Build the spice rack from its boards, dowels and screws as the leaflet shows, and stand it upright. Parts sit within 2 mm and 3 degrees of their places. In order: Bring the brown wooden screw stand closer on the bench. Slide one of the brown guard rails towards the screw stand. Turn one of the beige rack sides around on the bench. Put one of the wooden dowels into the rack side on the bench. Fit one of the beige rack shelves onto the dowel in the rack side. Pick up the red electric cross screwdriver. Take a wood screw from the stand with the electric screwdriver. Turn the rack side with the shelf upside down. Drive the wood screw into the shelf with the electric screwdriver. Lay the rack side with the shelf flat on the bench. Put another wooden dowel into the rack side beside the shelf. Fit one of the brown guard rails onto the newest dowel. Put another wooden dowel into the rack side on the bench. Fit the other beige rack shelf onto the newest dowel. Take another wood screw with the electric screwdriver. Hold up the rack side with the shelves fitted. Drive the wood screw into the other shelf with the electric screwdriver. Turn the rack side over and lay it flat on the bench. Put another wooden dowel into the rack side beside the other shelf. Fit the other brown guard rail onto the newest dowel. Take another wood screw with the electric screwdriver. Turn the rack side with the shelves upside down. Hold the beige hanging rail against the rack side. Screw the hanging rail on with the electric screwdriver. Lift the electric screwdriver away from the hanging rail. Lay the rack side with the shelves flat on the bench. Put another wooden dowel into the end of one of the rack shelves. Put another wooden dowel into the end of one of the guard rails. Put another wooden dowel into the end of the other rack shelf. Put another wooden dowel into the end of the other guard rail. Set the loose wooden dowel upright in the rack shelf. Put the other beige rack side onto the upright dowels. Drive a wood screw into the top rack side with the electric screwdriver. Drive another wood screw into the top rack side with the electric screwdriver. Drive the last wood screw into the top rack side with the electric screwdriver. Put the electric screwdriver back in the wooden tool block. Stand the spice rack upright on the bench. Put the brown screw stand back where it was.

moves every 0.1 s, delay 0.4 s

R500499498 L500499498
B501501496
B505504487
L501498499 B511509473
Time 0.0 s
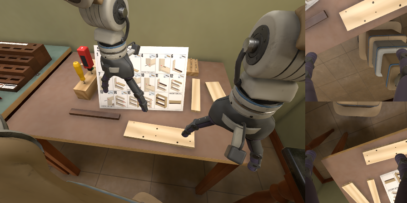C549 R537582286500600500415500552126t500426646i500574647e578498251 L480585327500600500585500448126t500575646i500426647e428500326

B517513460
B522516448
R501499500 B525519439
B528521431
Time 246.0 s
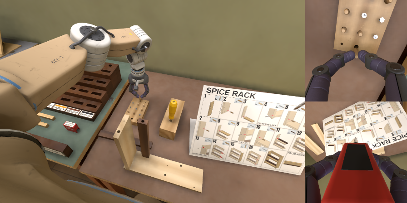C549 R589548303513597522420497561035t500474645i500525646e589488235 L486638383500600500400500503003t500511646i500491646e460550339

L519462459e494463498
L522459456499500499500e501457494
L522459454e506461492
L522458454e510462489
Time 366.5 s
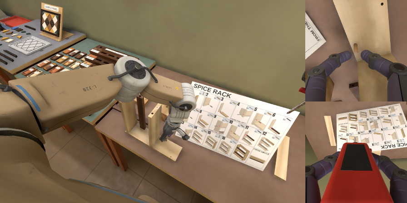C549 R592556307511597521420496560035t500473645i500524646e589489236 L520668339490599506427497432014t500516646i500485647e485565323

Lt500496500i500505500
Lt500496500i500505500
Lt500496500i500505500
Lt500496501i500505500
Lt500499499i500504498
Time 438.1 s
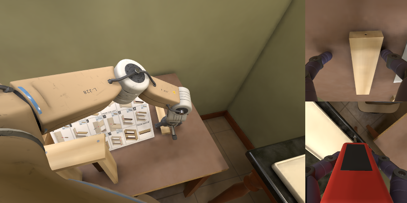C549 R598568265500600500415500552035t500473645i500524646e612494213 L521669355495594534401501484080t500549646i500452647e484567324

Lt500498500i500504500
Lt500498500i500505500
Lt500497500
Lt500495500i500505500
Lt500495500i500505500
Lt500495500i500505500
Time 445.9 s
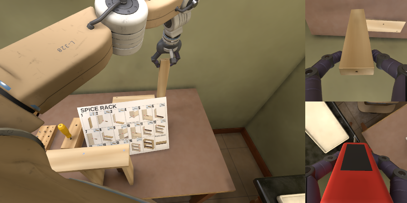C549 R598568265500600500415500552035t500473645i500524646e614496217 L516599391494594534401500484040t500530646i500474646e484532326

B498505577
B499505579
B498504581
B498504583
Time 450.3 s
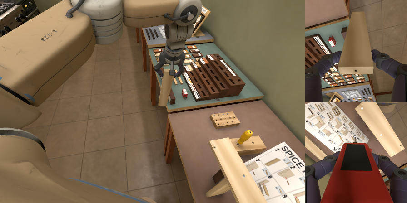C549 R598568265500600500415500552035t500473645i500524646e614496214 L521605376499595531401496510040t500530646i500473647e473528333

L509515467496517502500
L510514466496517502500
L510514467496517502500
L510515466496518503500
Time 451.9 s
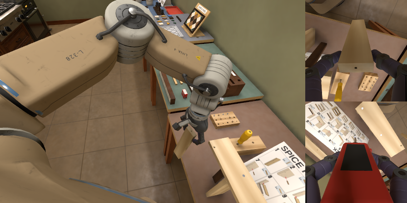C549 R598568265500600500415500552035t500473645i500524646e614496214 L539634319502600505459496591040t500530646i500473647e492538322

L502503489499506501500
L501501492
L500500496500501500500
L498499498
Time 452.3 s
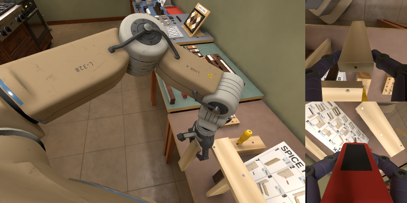C549 R598568266500600500415500552035t500473645i500524646e614496215 L543639309500600501477499597040t500530646i500473647e496542318

hold
hold
hold
hold
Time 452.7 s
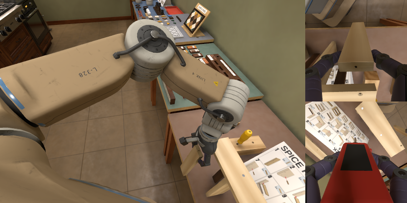C549 R598568266500600500415500552035t500473645i500524646e614496215 L544640306500600500481500598040t500530646i500473647e498542316

hold
hold
hold
L497498500500501497500
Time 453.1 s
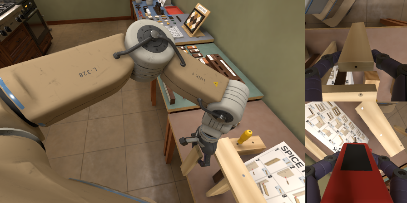C549 R598568266500600500415500552035t500473645i500524646e614496214 L544640306500600500481500598040t500530646i500473647e498542316

L496498499501501494500t500493498i500511497
L495499499502500491500i500510497
L495499499502500488500t500494499
L495499499503500485500i500509498
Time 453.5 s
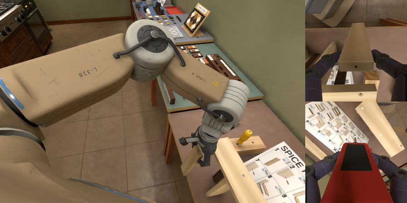C549 R598568266500600500415500552035t500473645i500524646e614496215 L544640306500600500481500598040t500530646i500473647e497542317

L495499498503500483500
L495499498503500482500
L495499498503500481500
L496499498503500481500
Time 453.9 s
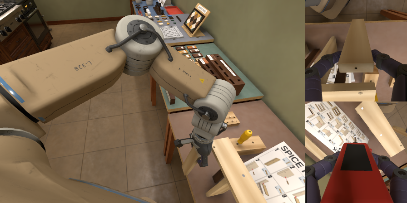C549 R598568266500600500415500552035t500473645i500524646e614496214 L543640306515599503482500598040t500530646i500473647e489542325

L496499499503500482500
L496500499503500481500
L496500499503500482500e468522511
L496500499503500485500e471523507
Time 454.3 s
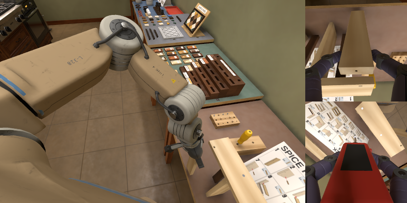C549 R598568266500600500415500552035t500473645i500524646e614496214 L542640306541591507482500598041t500530646i500473647e478547333

L497500499503500487500e471526504
L497500500502500490500
L498499500502500493500e482518500
L499499500501500496500
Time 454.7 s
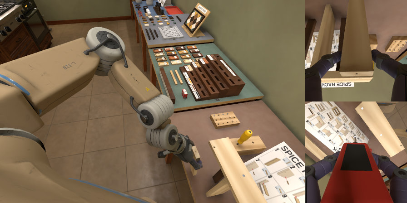C549 R598568266500600500415500552035t500473645i500524646e614496214 L542640306562577511482501598041t500530646i500473647e466556337

hold
hold
L499498498500500499500
hold
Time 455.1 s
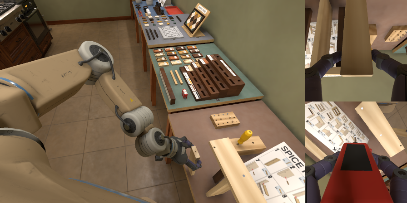C549 R598568266500600500415500552035t500473645i500524646e614496214 L542641306571569513482500598041t500530646i500473647e458564337

hold
R490502508500505500500e493496510 Lt500490497i500514496
R482507518500510500500e485492519 Lt500478492i500532487
R473511529500516500500e476490528 L499499500t500465484i500549472
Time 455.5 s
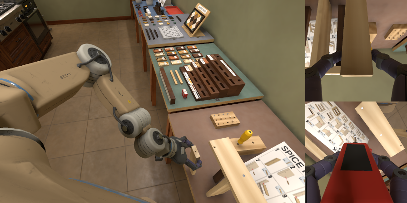C549 R598568266500600500415500552035t500473645i500524646e614496214 L542640306572568513482500598041t500530646i500473647e458564337

R465515538501521500500e473496538 Lt500460480i500555464
R460517543501523500500e473506547
R460518543501524501500e473514548 Li500555464
R459519544501525501500e469518548
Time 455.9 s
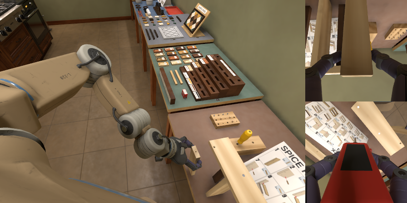C549 R594571271500600499420500560035t500473645i500524646e608493221 L542640306572568513482500598039t500529645i500473647e458565338

R460519544501525501500e465521546
R462517541502523501500e463522540
R464516538502521501500e461523535
R472512529501516500500
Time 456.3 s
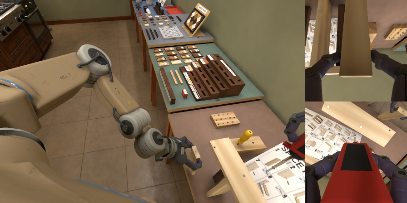C549 R578579289499600499446500584035t500473645i500524646e596498241 L542640306572568513482500598037t500528645i500473646e458564337

R481508520501512500500
R491503509
R498499501502502501500
hold
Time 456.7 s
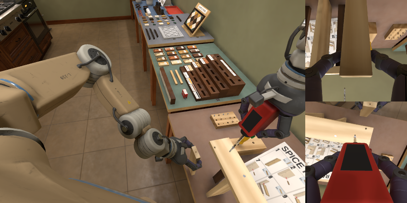C549 R563587307499600500475500597035t500473645i500524646e580506256 L542640306572568513482500598037t500528645i500473646e458564337

hold
R500498498500500500500
hold
hold
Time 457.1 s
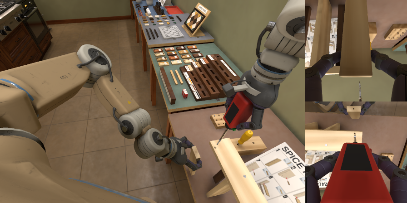C549 R559589311498600501483498598035t500473645i500524646e578508257 L542640306572568513482500598037t500528645i500473646e458564337

R500498497 L500499498
L501499498
hold
hold
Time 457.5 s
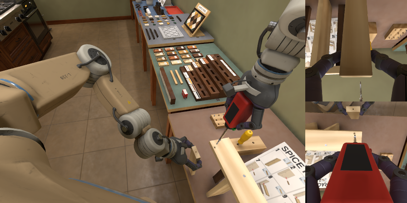C549 R559589311498600501483498598035t500473645i500524646e578508258 L542640306572568513482500598037t500528645i500473646e458564337

hold
L501499499e499503499
L503500499500500499500e496506499
L506502500500501497500e495511497
L510504502501501496500e495514496
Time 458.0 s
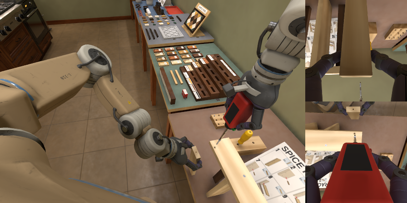C549 R559589311498600501483498598035t500473645i500524646e578508258 L542640306572568513482500598037t500528645i500473646e458565337

L514506504501501494500
L517507504501501492500e499519492
L518508504501501492500e498522490
L518507504501501492500e500520490
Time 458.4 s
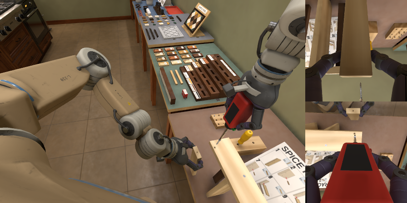C549 R559589311498600501483498598035t500473645i500524646e578508258 L545642306574566513482501598037t500528645i500473646e457569336

L514505503501501493500
L511504502501501494500
L507503501
hold
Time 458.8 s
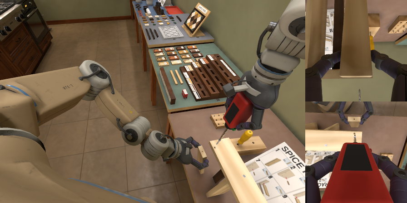C549 R559589311498600501483498598035t500473645i500524646e578508258 L552645308580558512484502599037t500528645i500473646e456577332

L501499498500500499500
hold
hold
L500498499
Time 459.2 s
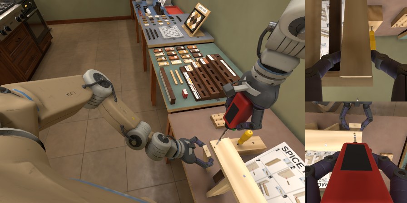C549 R559589311498600501483498598035t500473645i500524646e578508258 L556647310584553512485502599037t500528645i500473646e457580330

hold
hold
hold
L501498498
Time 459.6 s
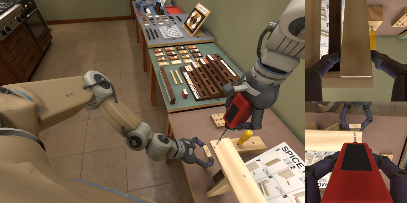C549 R559589311498600501483498598035t500473645i500524646e578508258 L557647310585552512485502599037t500528645i500473646e457580330

hold
hold
hold
L501498499
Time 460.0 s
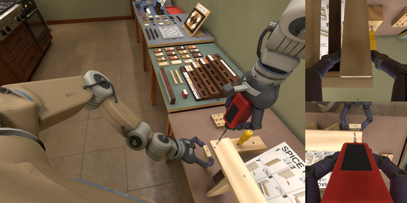C549 R559589311498600501483498598035t500473645i500524646e578508258 L557647310585552512485502599037t500528645i500473646e458580330

L503498499
L506499500
L508499500501500500500
L509499500
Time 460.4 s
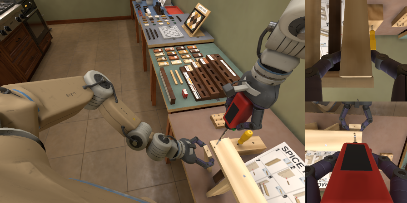C549 R559589311498600501483498598035t500473645i500524646e578508258 L557647310585552512485502599037t500528645i500473646e458580330

L509498500
L507498500
L504499500
hold
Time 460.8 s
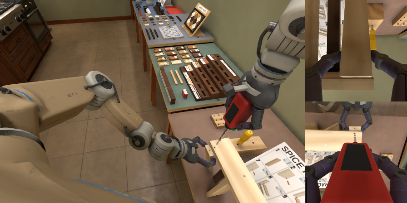C549 R559589311498600501483498598035t500473645i500524646e578508258 L560647310585552512485501599037t500528645i500473646e460580329

hold
hold
L500497498
hold
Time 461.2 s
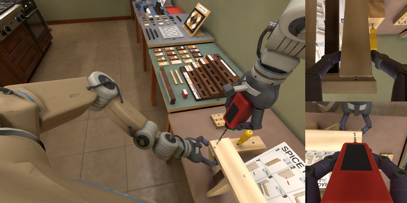C549 R559589311498600501483498598035t500473645i500524646e578508258 L562647311585552512485501599037t500528645i500473646e462581329

L500497498
hold
Lt500462481i500555463
hold
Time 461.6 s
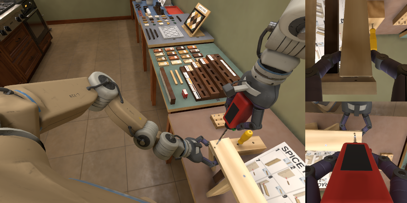C549 R559589311498600501483498598035t500473645i500524646e578508258 L562647311585552512485501599037t500528645i500473646e462580329

hold
hold
L500499499
hold
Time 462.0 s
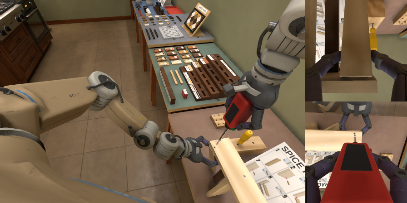C549 R559589311498600501483498598035t500473645i500524646e578508258 L562647311585552512485501599037t500528645i500473646e462580329

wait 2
L499497498
L499496498
L499496499
L500495499500500501500
L500495498499500502500
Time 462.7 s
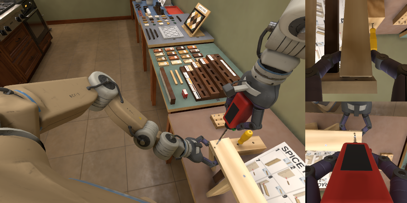C549 R559589311498600501483498598035t500473645i500524646e578508258 L562647311585552512485501599037t500528645i500473646e461580329

L499495498499500504500
L499495498499500508500
L499496498498500511500
L498495498498500512500
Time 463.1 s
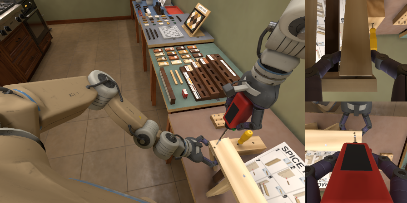C549 R559589311498600501483498598035t500473645i500524646e578508258 L562646310584554512485502599037t500528645i500473646e461579329

L498496498498500513500e516481503
L498496498497500513500e518481502
L498496499498500512500
L498496499499500509500
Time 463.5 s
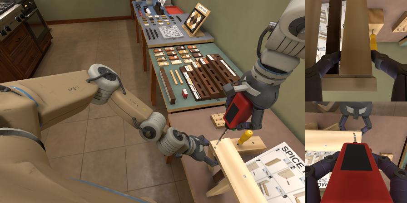C549 R559589311498600501483498598035t500473645i500524646e578508258 L561646310575565510485502599037t500528645i500473646e465574331

L499496499499500506500
hold
hold
L499499499
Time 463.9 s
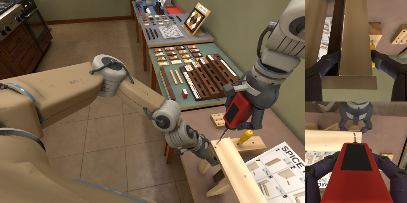C549 R559589311498600501483498598035t500473645i500524646e578508257 L560645310563577508485502599037t500528645i500473646e471567331

hold
L499500499
L499501499
L499502499
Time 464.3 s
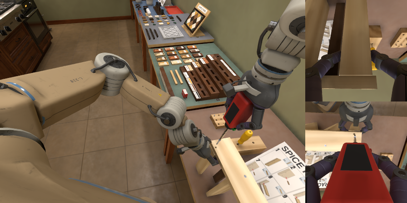C549 R559589311498600501483498598035t500473645i500524646e578508258 L560645310561579508484502599037t500528645i500473646e472567331

L499502498
hold
hold
R502505498
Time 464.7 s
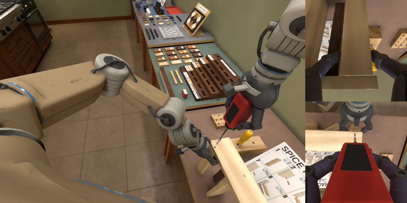C549 R559589311498600501483498598035t500473645i500524646e578508257 L560646310562578508484502599037t500528645i500474646e472568331

R503510498
R502507498500500501500
hold
R500498498
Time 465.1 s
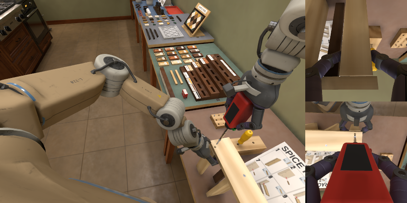C549 R560590311498600501483498598035t500473645i500524646e578509258 L560646310562578508484502599037t500528645i500474646e472568331

hold
hold
R499499498501500499500
R499500498
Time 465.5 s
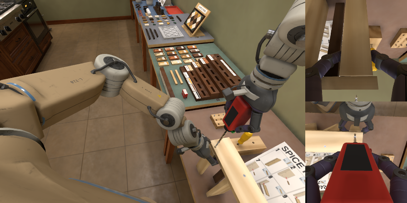C549 R560592311497600501483498598035t500473645i500524646e580510258 L560646310562578508484502599037t500528645i500474646e472568331

R499501498
R500501498
R500502498
R500503498
R500504498
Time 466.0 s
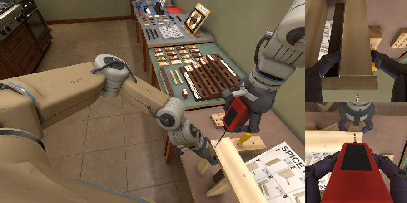C549 R560593311498600502483498598035t500473645i500524646e580510259 L560646310562578508484502599037t500528645i500474646e472568331

R500505498
R500505498
R500505498
hold
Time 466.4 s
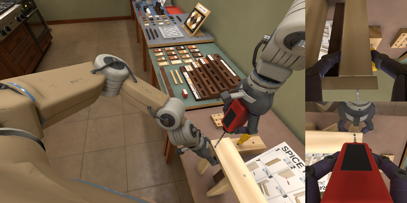C549 R560595311498600502483498598035t500473645i500524646e580512259 L560646310562578508484502599037t500528645i500474646e472568331

hold
hold
hold
hold
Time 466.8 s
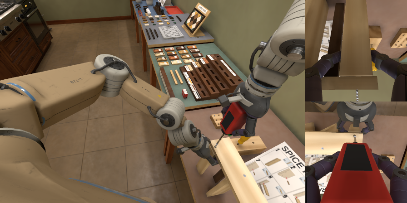C549 R560598311498600502483498598035t500473645i500524646e581513260 L560646310562578508484502599037t500528645i500474646e472568331

R500498497
hold
hold
hold
R500501498
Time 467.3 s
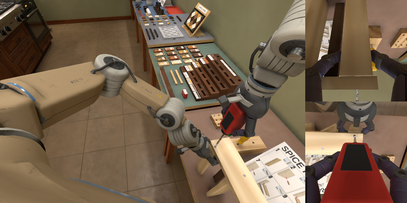C549 R560598311498600502483498598035t500473645i500524646e581513259 L560646310562578508484502599037t500528645i500474646e472568331

R500505498
R501508498
R501510498
R501511498t500540480i500448466
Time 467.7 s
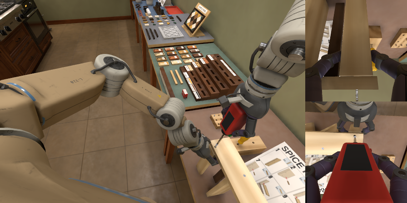C549 R560598311498600502483498598035t500473645i500524646e581513260 L560646310562578508484502599037t500528645i500474646e472568331

hold
hold
R500510497499500499500
hold
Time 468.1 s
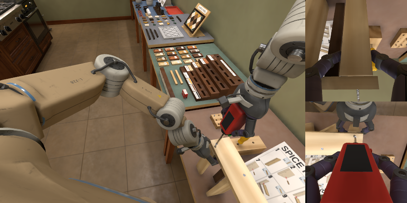C549 R560598312498600503483497598035t500473645i500524645e582514260 L561646311562578508484502599037t500528645i500474646e473568331

hold
hold
hold
hold
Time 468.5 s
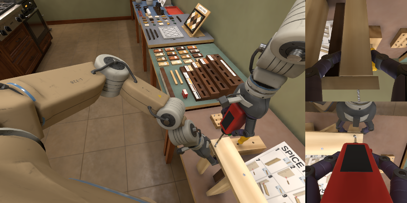C549 R560598312499600503483497598035t500473644i500524645e581514260 L561646311562578508484502599037t500528645i500474646e473568332

R501509497
hold
hold
R500509497
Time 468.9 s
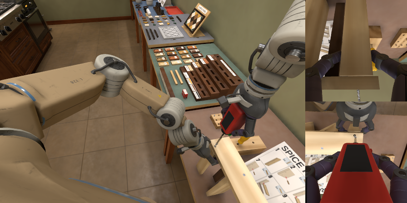C549 R560598312499600503483497598035t500473644i500524645e581514260 L561646311562578508484502599037t500528645i500474646e473568332

hold
hold
hold
hold
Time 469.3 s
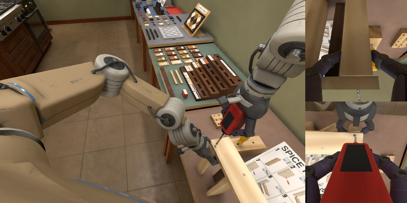C549 R560598312499600503483497598035t500473644i500524645e581514260 L561646311562578508485502599037t500528645i500474646e472568331

hold
hold
hold
hold
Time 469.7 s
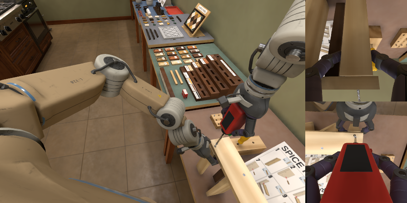C549 R560598312499600503483497598035t500473644i500524645e581514260 L561646311562578508485502599037t500528645i500474646e472568331

hold
hold
hold
R500502497
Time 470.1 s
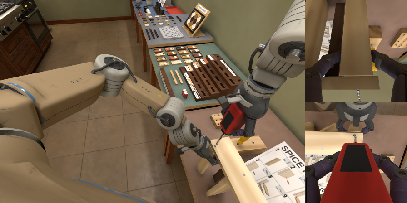C549 R560598312499600503483497598035t500473644i500524645e581514260 L561646311562578508485502599037t500528645i500474646e472568331

R500498497
R501498498
Lt500462482i500555462
R500498497
